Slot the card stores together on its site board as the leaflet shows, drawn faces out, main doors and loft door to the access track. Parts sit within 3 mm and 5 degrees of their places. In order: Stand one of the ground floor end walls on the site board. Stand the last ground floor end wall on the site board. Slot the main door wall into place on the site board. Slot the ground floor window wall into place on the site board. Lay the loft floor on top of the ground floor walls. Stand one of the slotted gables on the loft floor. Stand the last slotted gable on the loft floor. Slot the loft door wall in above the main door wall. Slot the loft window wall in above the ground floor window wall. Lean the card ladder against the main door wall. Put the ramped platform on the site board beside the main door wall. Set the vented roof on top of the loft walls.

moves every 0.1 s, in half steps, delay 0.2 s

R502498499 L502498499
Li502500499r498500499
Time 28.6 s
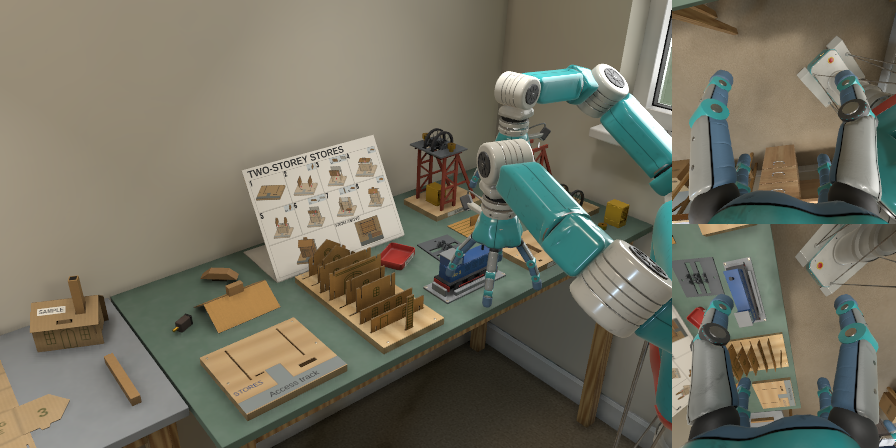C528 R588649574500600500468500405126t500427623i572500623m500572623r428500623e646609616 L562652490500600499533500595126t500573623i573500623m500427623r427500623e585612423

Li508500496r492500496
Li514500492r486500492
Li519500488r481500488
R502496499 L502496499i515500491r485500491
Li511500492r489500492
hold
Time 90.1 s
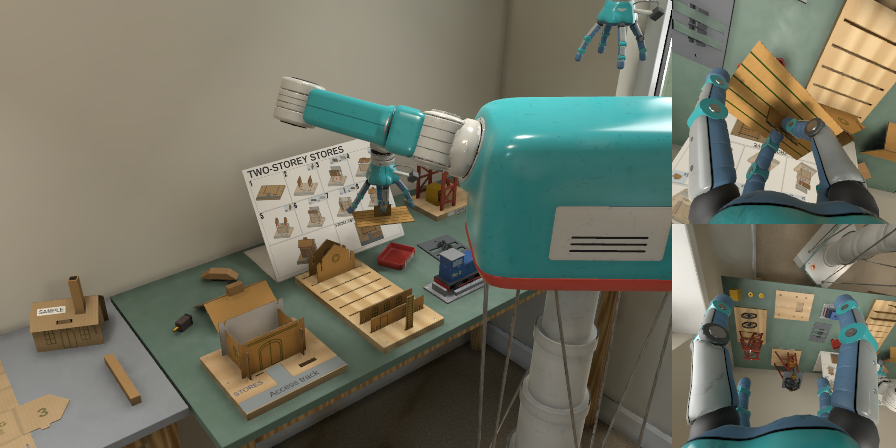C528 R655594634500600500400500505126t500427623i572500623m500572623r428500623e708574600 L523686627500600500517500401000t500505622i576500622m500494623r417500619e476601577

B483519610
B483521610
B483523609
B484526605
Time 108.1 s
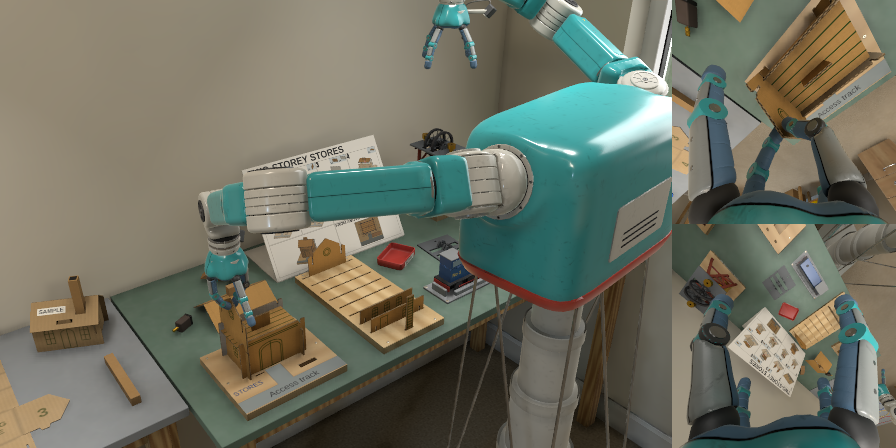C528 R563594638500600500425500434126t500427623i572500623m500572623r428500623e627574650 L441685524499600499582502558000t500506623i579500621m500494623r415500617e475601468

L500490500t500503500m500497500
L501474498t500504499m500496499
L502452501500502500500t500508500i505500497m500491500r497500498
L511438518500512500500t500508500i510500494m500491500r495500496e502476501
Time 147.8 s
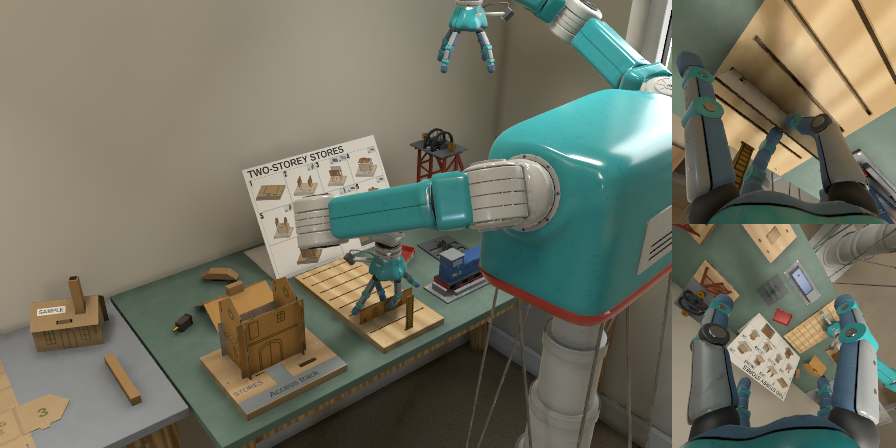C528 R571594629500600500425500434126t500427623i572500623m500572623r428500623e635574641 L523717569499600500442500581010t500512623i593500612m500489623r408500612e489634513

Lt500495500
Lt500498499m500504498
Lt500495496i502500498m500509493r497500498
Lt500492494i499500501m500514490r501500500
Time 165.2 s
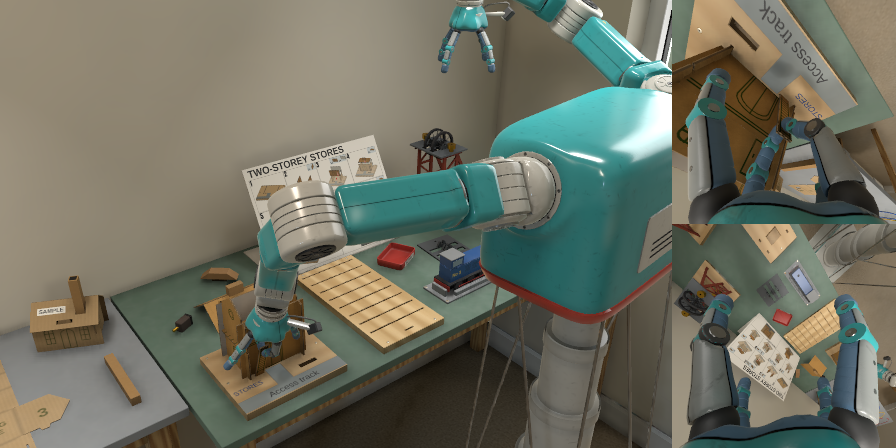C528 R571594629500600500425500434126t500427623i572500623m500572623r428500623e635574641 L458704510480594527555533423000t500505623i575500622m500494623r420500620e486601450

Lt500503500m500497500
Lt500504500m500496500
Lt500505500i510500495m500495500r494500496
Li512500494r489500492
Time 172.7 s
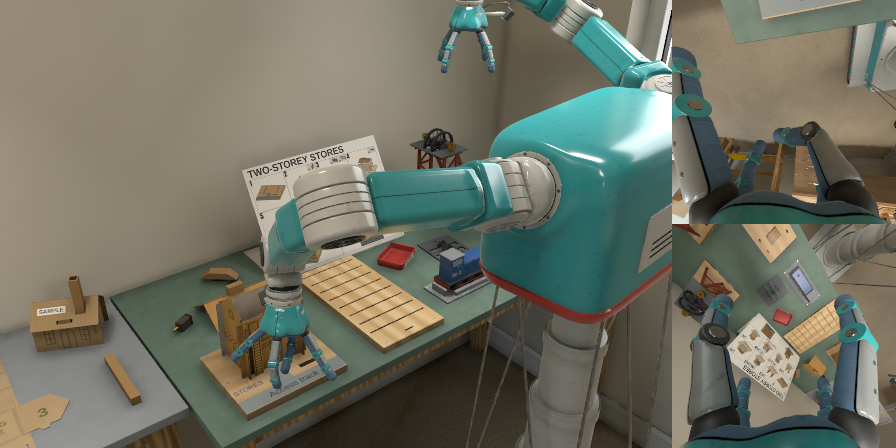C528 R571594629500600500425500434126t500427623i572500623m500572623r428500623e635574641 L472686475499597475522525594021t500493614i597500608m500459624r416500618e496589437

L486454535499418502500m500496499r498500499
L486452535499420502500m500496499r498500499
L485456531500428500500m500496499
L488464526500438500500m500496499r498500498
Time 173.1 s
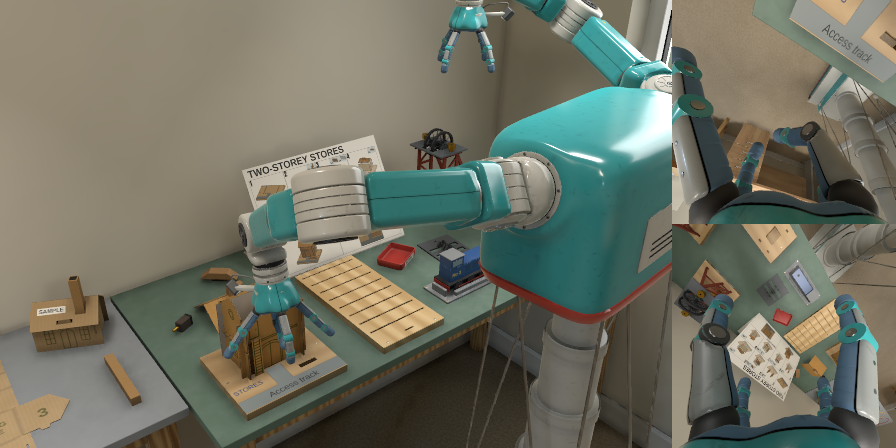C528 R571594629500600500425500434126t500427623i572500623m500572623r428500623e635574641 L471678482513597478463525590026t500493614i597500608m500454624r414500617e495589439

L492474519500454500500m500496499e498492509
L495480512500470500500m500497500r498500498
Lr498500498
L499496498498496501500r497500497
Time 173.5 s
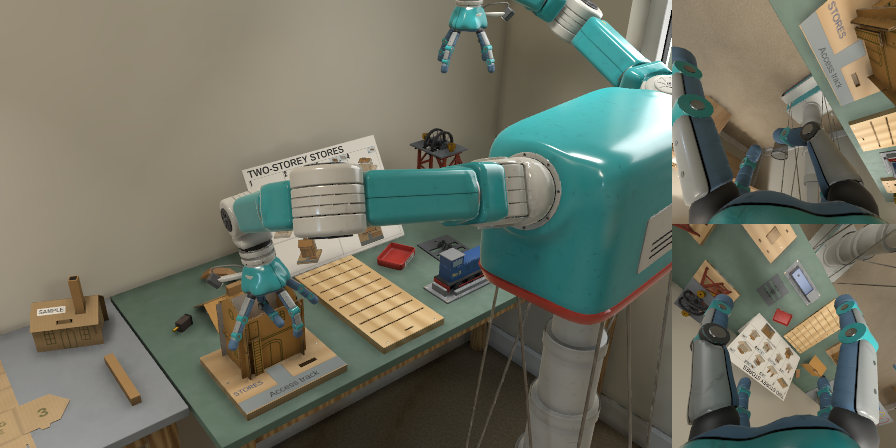C528 R571594629500600500425500434126t500427623i572500623m500572623r428500623e635574641 L469672487520597484433525569030t500493614i597500608m500450623r413500616e494588441

L501498498r496500497
Lr495500496
Lr495500496 B499500501
Lr496500496 B496500510
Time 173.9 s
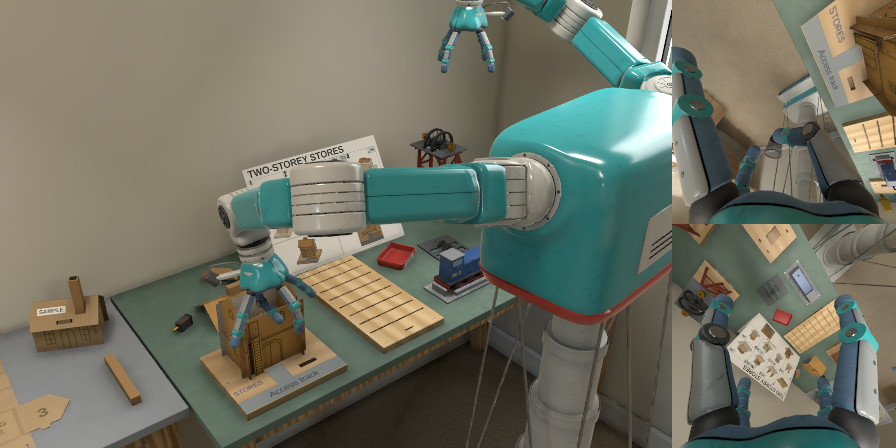C528 R571594629500600500425500434126t500427623i572500623m500572623r428500623e635574641 L469670488521597485428525565031t500493614i597500608m500448623r410500613e494588441

Lr496500496 B490500527
R503496495 B484500545
R504494491 L504496491502498501500r499500499 B480501557
B478502564
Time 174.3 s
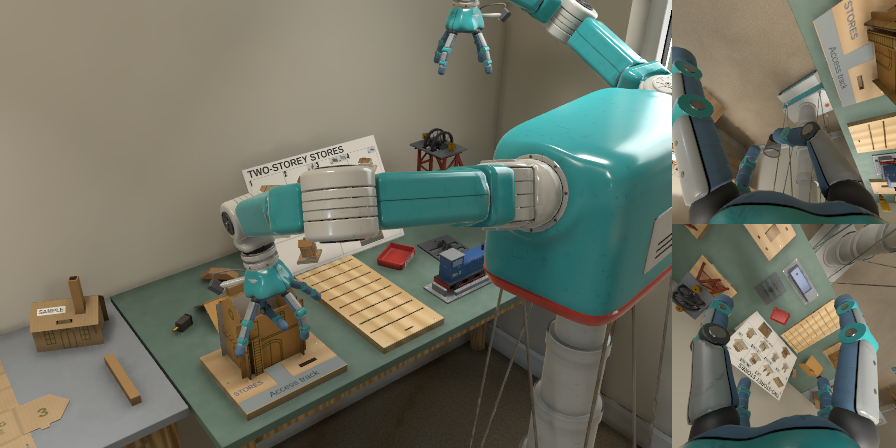C528 R568595626500600499428500430126t500427623i572500623m500572623r428500623e633574640 L473670480522597486425526561032t500493614i597500608m500448623r405500609e498588436

B479504565
R496500502 B483505561
B489506548
B497507530
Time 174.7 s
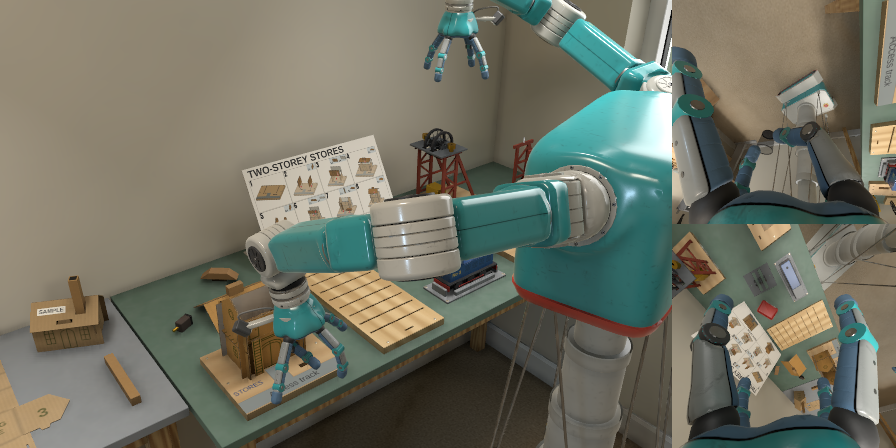C528 R562594612500600500438500421126t500427623i572500623m500572623r428500623e623574636 L487670454523597490417524550032t500493614i597500608m500448623r405500609e518588415

B509508515
R498500504 L496500504 B524508503
B538507488
L494500508 B549505478
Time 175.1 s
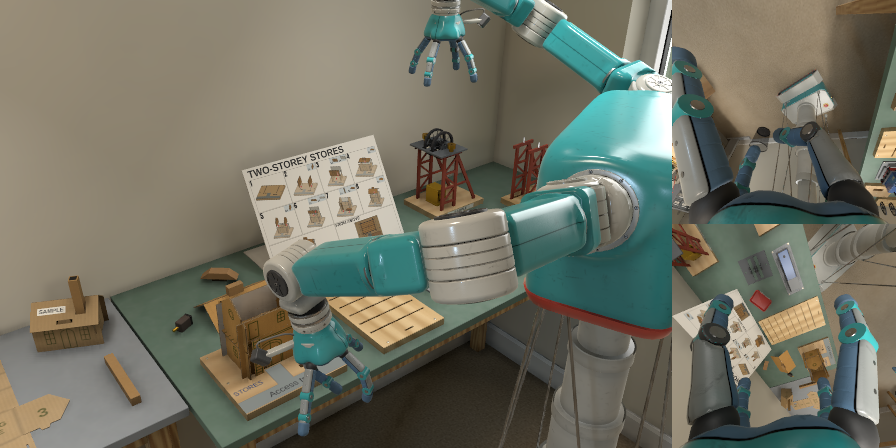C528 R552594605500600500446500416126t500427623i572500623m500572623r428500623e612574635 L494670441523597492412524541032t500493614i597500608m500448623r405500609e531588404

B557504478
R500498502 B561503477
L498498498500502500500 B560502477
B556501478
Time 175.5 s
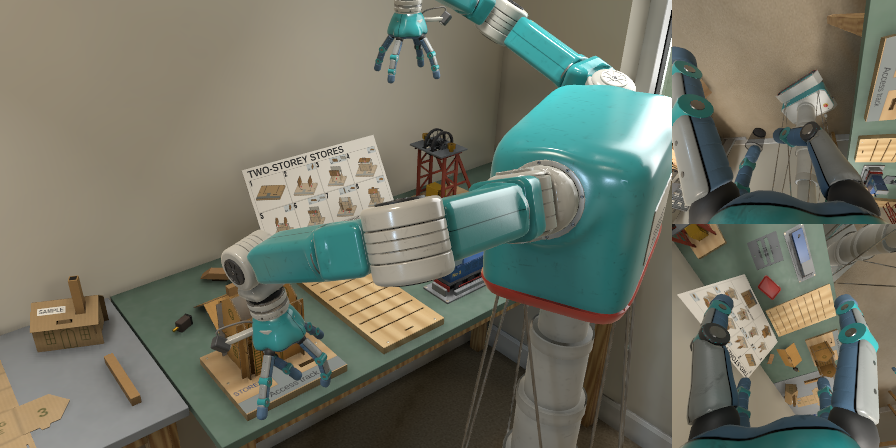C528 R533594617500600500447500415126t500427623i572500623m500572623r428500623e593574645 L476670452524597492412525541032t500493614i597500608m500448623r405500609e516588413

L504496498500500500500 B547501481
B534500483
B518500485
L508496496 B506500486
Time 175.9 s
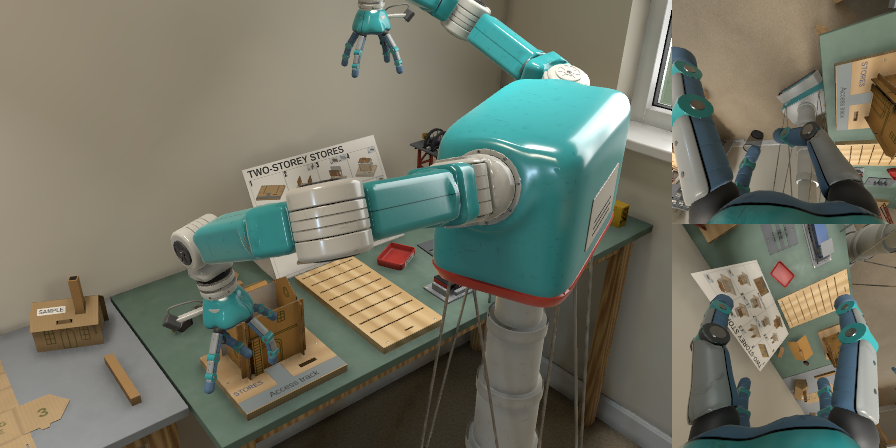C528 R517594628500600500446500416126t500427623i572500623m500572623r428500623e576574657 L457670465524597492413525543032t500493614i597500608m500448623r405500609e496588426

B501499486
B499498480
B497498470
R500500502 L498498502 B495497460
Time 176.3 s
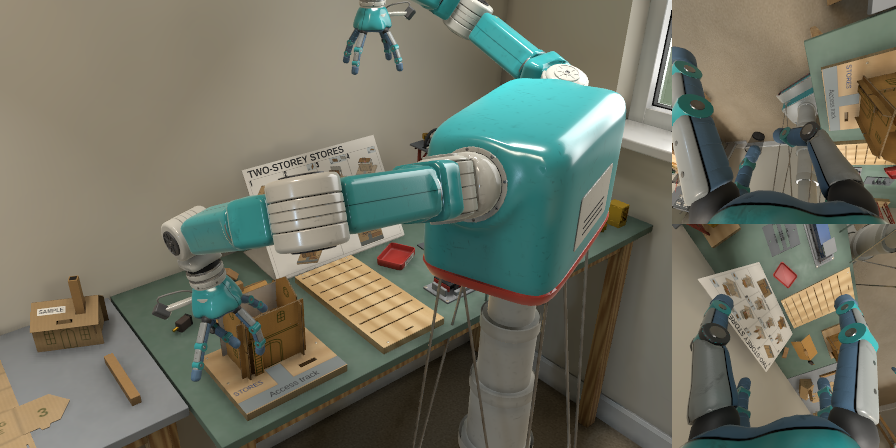C528 R518594632500600500443500418126t500427623i572500623m500572623r428500623e577574660 L452670471523597491415525546032t500493614i597500608m500448623r405500609e488588431

B495496453
B494495445
R500498500 L500498502 B494493436
R500498502 B493492426
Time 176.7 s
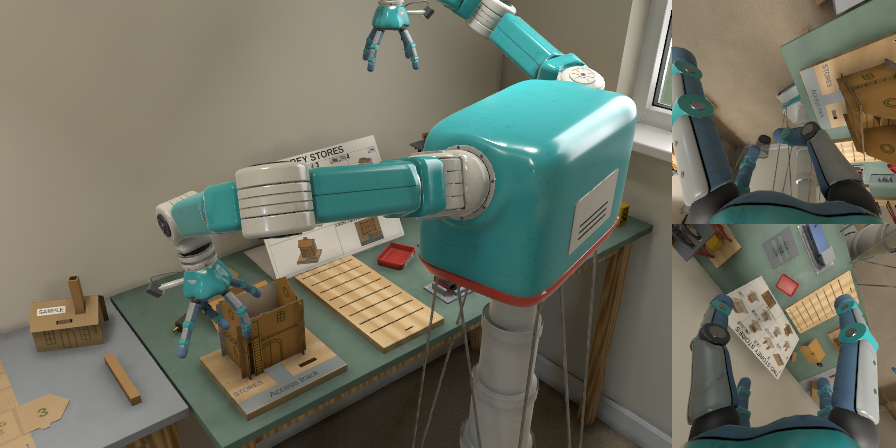C528 R530594638500600500433500426126t500427623i572500623m500572623r428500623e590574658 L445670486522597488421525556032t500493614i597500608m500448623r405500609e477588441

R502498502 L501498504 B493491419
B492489414
R502498499 B492487411
B491484409
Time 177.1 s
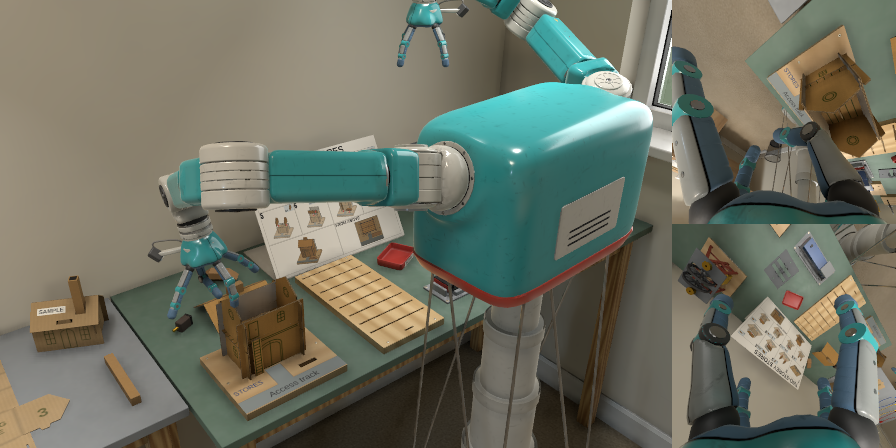C528 R552594644500600500420500440126t500427623i572500623m500572623r428500623e612574653 L438670512519597484433525570032t500493614i597500608m500448623r405500609e462588460

L501498502500502500500 B491482407
B491480406
B492477407
B493475409
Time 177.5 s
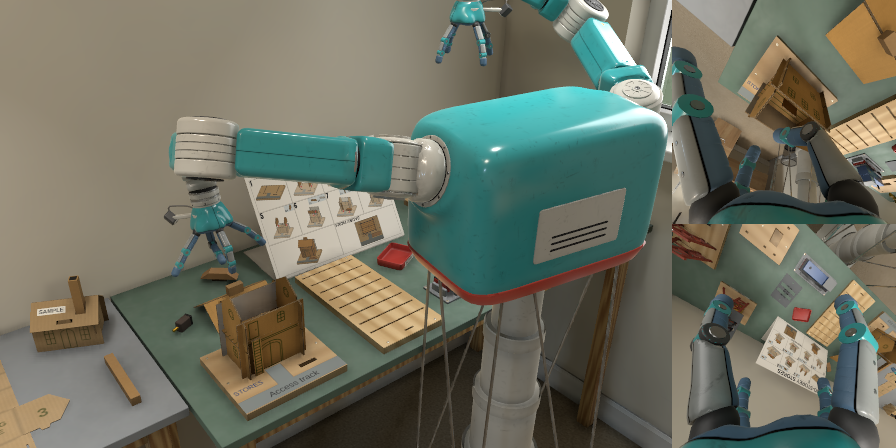C528 R573594646500600500410500457126t500427623i572500623m500572623r428500623e638574641 L436670539516597481448525582032t500493614i597500608m500448623r405500609e447588487

B495473413
R500498500 B497471417
B499470425
L500498500 B500468439
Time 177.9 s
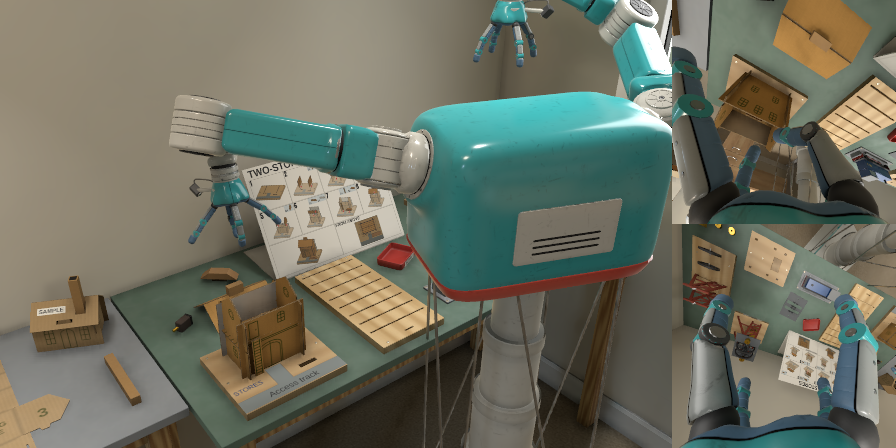C528 R600594642500600500402500479126t500427623i572500623m500572623r428500623e659574625 L441670570511597477470525592032t500493614i597500608m500448623r405500609e440588513

B500467455
L498498496 B501465469
R497496498 L498498496500498500500 B501464477
L501496498 B502463490
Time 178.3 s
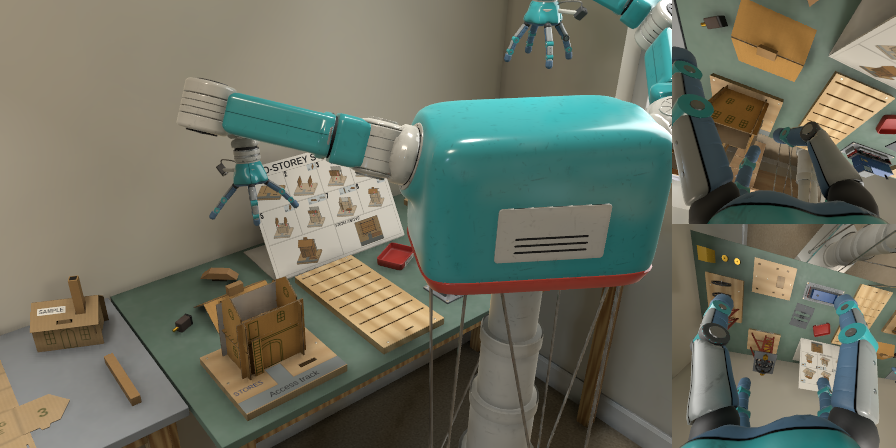C528 R616594639500600500400500494126t500427623i572500623m500572623r428500623e673574610 L448670591507597476484525595032t500493614i597500608m500448623r405500609e439588538

hold
R497496498 L498498496
hold
hold
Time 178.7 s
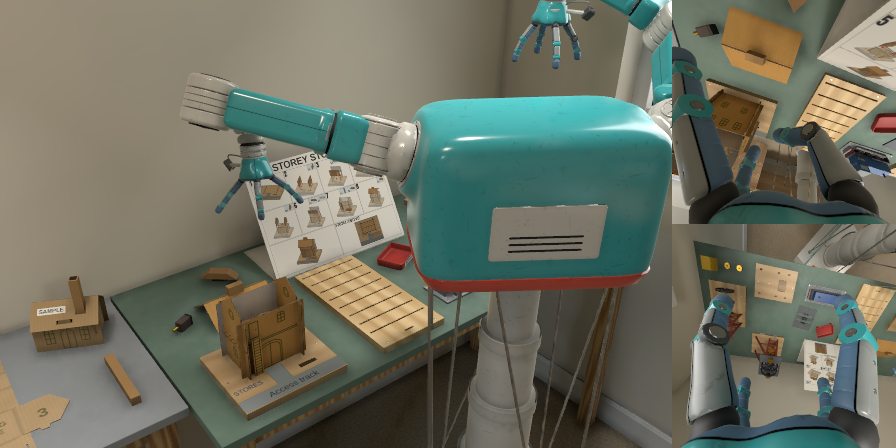C528 R619594638500600500400500498126t500427623i572500623m500572623r428500623e676574606 L450670597507597475487525596032t500493614i597500608m500448623r405500609e439588544

hold
hold
hold
hold
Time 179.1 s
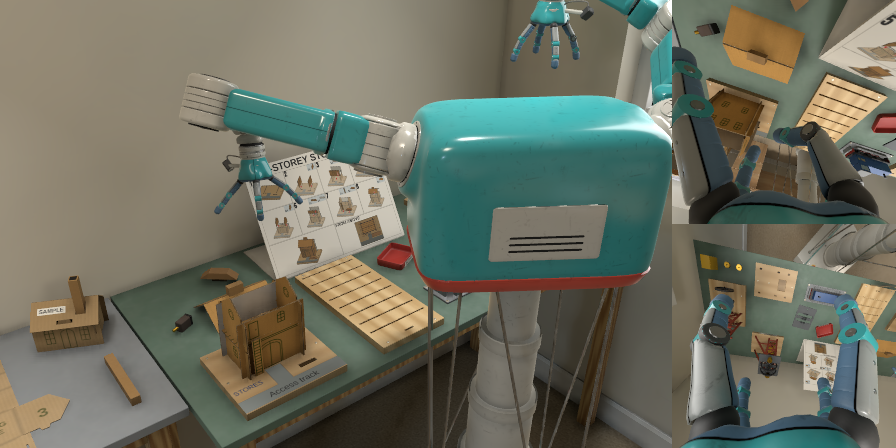C528 R619594639500600500400500498126t500427623i572500623m500572623r428500623e675574607 L450670596507597475486525596032t500493614i597500608m500448623r405500609e439588544

hold
L495512497500482500500 B500500500
L488526489500462500500
L483540478500442500500
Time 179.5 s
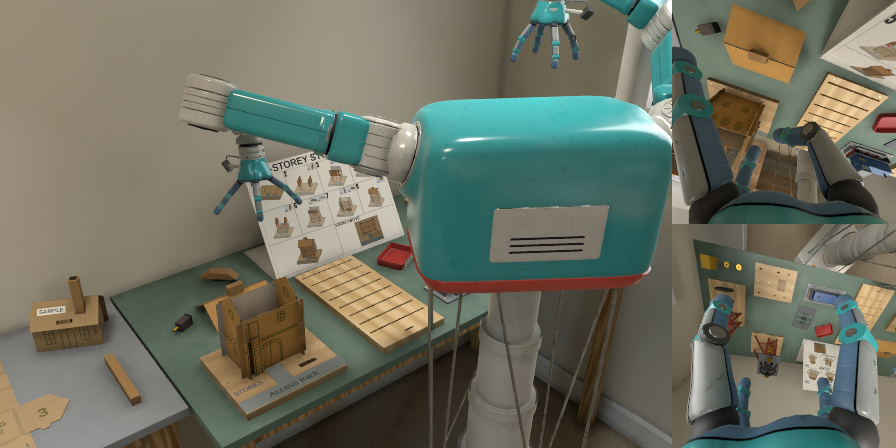C528 R618594638500600500400500497126t500427623i572500623m500572623r428500623e675574607 L449670595507597476485525596032t500493614i597500608m500448623r405500609e439588543

L477550474499426502500
L475556477499418502500
L473556479499416502500
L469550481500416500500
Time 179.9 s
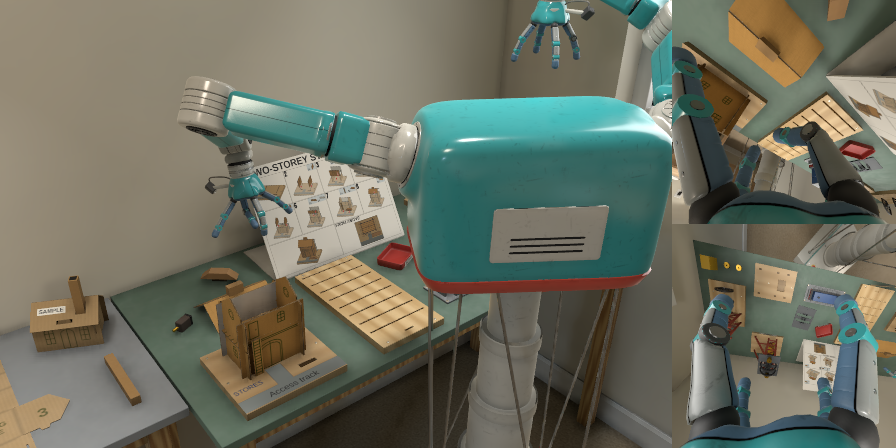C528 R619594638500600500400500497126t500427623i572500623m500572623r428500623e675574606 L446680591516597481444525579032t500493614i597500608m500448623r405500609e438589541

L464540484500416500500
L456526496499416502500
L449518510499416502500
L448518522500418500500
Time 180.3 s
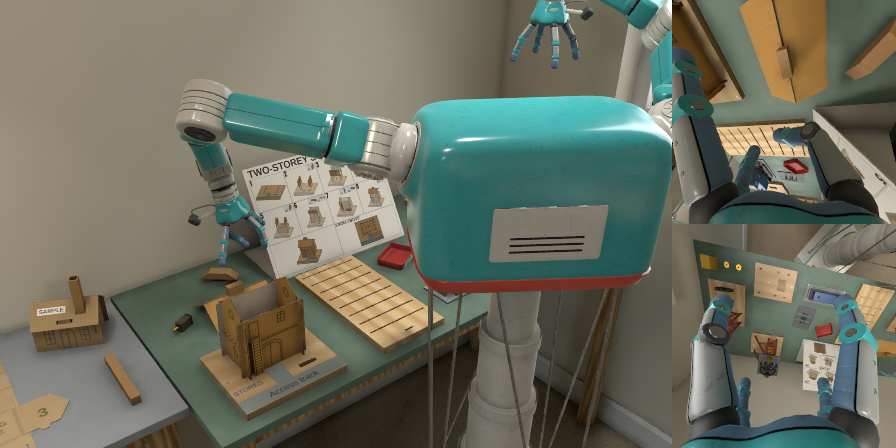C528 R619594638500600500400500497126t500427623i572500623m500572623r428500623e675574607 L439691589524597493408525530032t500493614i597500608m500448623r405500609e438590540

L451522524500418500500
L456530527500416500500
L461536531500416500500
L462542532498416499500e500528534
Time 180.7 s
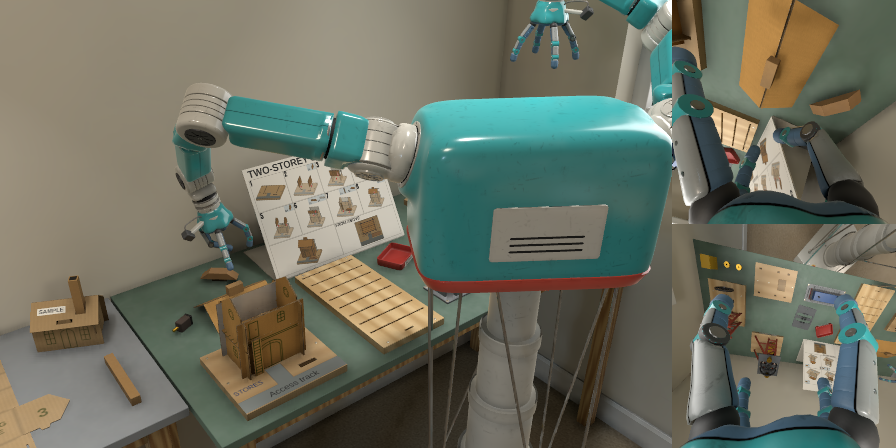C528 R618594638500600500400500497126t500427623i572500623m500572623r428500623e675574607 L428696593523597508407524471032t500493614i597500608m500448623r405500609e437593541

L462542532498416499500e502528536
L463542535500418500500e503530537
L465542532500418500500
L469538530500426500500
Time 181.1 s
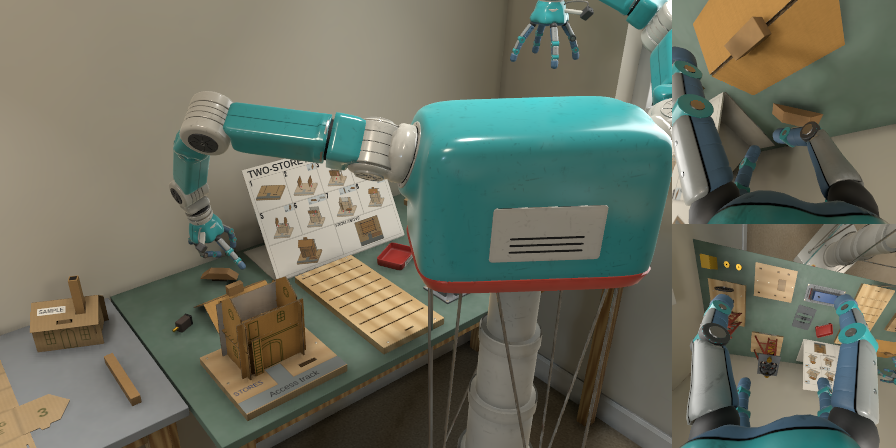C528 R618594638500600500400500497126t500427623i572500623m500572623r428500623e675574607 L420705601515597519442524422032t500493614i597500608m500448623r405500609e437599548

L474534523500438500500
L485530514500460500500
L494528505500480500500
L497518500
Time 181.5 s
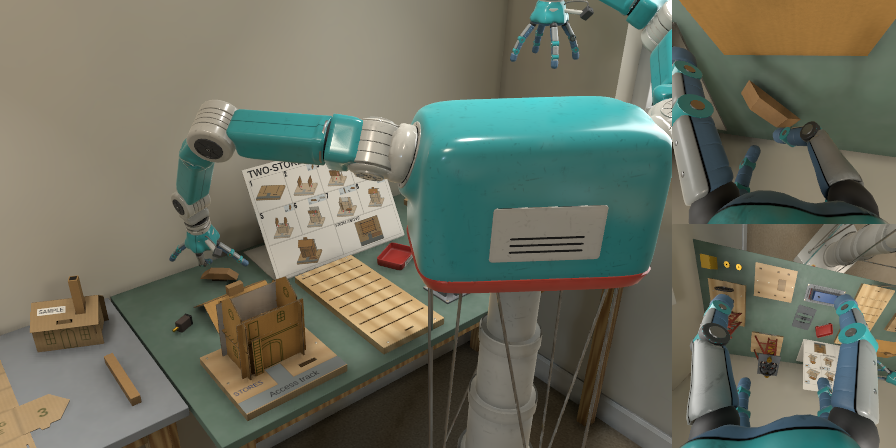C528 R618594638500600500400500497126t500427623i572500623m500572623r428500623e675574607 L413714607504597524487524404032t500493614i597500608m500448623r405500609e438606555

L500508500
hold
hold
hold
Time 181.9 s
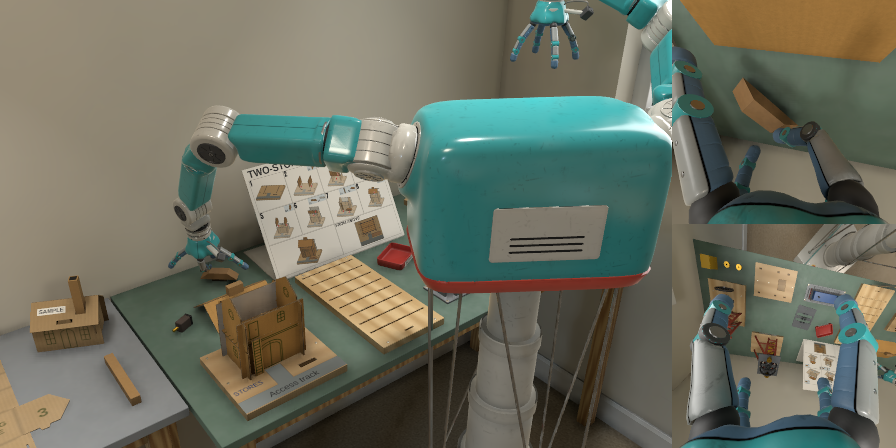C528 R618594638500600500400500497126t500427623i572500623m500572623r428500623e675574607 L413717608502597524492524403032t500493614i597500608m500448623r405500609e439609558

L500496497
L498496496
hold
hold
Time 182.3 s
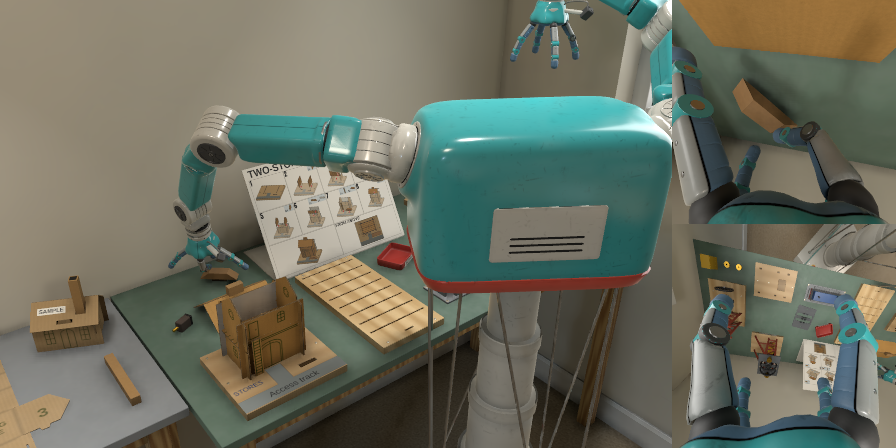C528 R618594638500600500400500497126t500427623i572500623m500572623r428500623e675574607 L413717607502597524491524403032t500493614i597500608m500448623r405500609e439609558

hold
L501512496501500498500t500499499r498500498
L502526494
L502530494
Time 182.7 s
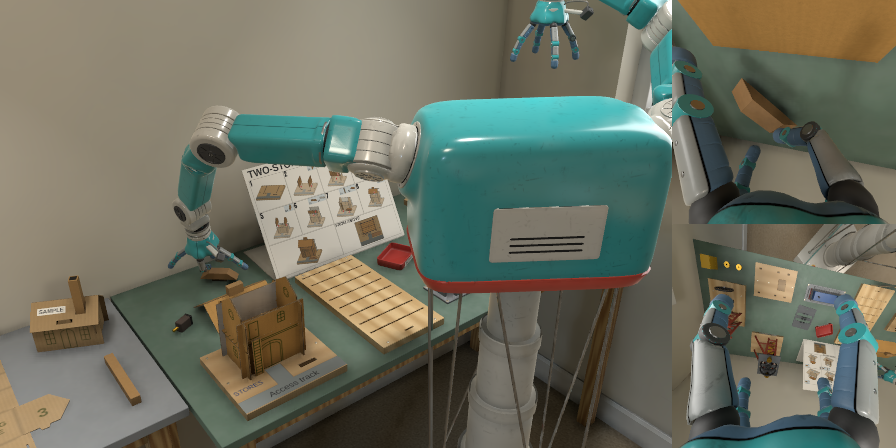C528 R618594638500600500400500497126t500427623i572500623m500572623r428500623e675574607 L412717607502597524491524403031t500493614i597500608m500448623r405500609e439609557

L501522498r498500498
L500518500
L500514503
Lr498500498
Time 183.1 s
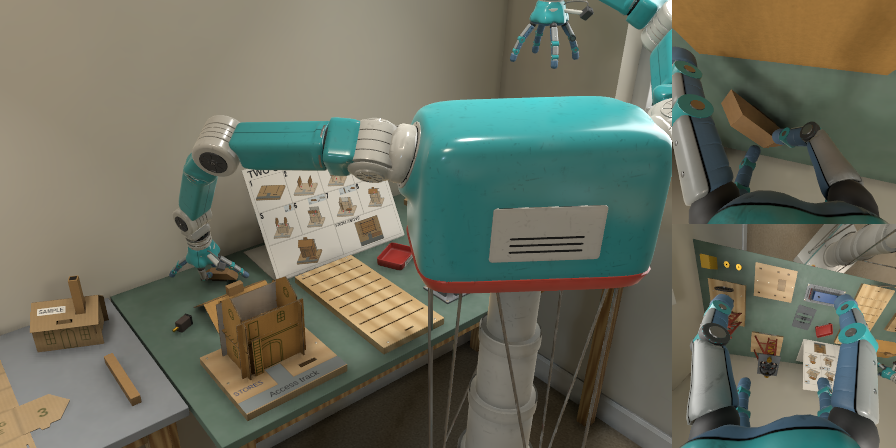C528 R618594638500600500400500497126t500427623i572500623m500572623r428500623e675574607 L413723607503597524492525403031t500492613i597500608m500448623r406500609e439614558

hold
hold
Lm500509500r498500498
Lm500511500
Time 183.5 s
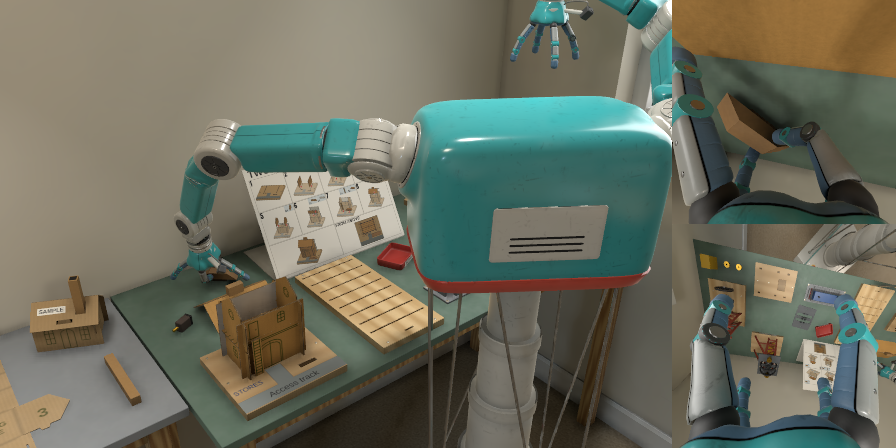C528 R618594638500600500400500497126t500427623i572500623m500572623r428500623e675574607 L413725607503597524492525403031t500492613i597500608m500448623r406500610e440616559

Lm500510500
Lm500509500r498500499
L501498498t500501500m500510499
Lm500510499r498500498
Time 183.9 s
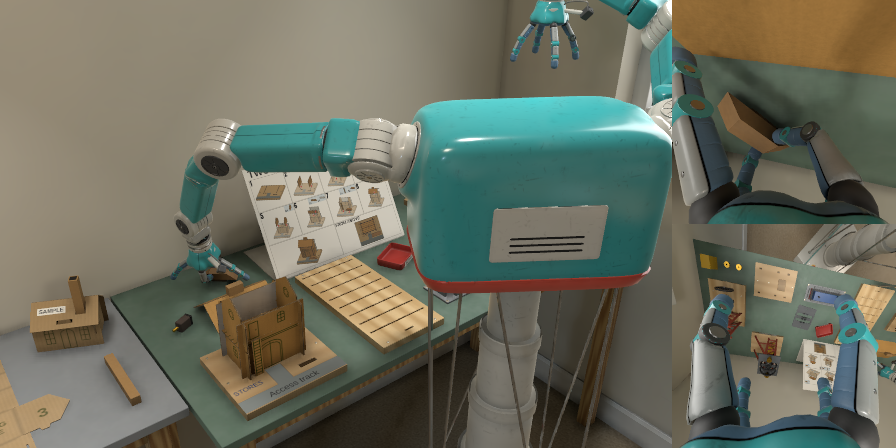C528 R618594638500600500400500497126t500427623i572500623m500572623r428500623e675574607 L413725607503597524492525403024t500493613i597500608m500455624r407500610e440616559

Lt500501501r498500499
hold
Lt500500501
Lt500498501
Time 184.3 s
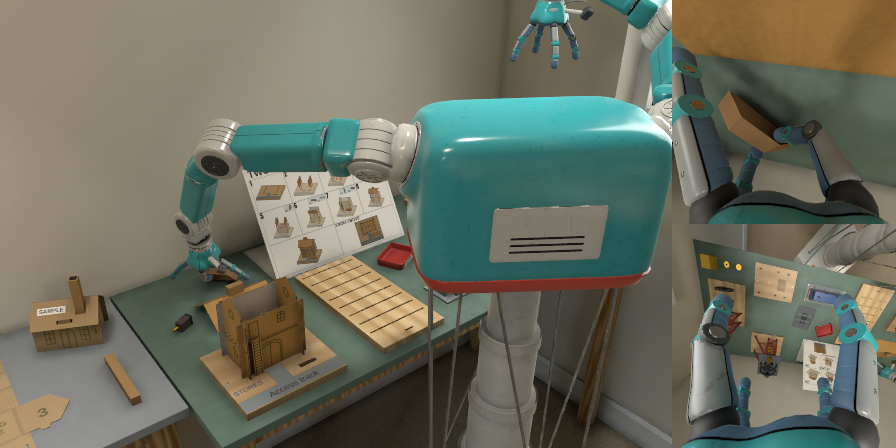C528 R619594638500600500400500497126t500427623i572500623m500572623r428500623e675574607 L413725607503597525492525403023t500495614i597500608m500458623r404500608e440616559

hold
hold
L503478495500510500500
L510454490503524500500
L518434481503550500500
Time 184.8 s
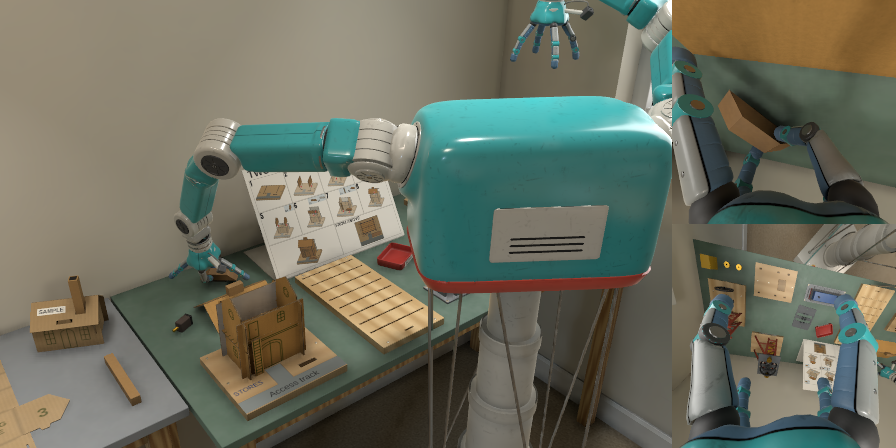C528 R619594638500600500400500497126t500427623i572500623m500572623r428500623e675574607 L413725607503597525492525404023t500495617i597500608m500458623r403500608e440616559

L527426473503572500500
L530424468503582500500
L530424468504584498500
L532424469502584497500
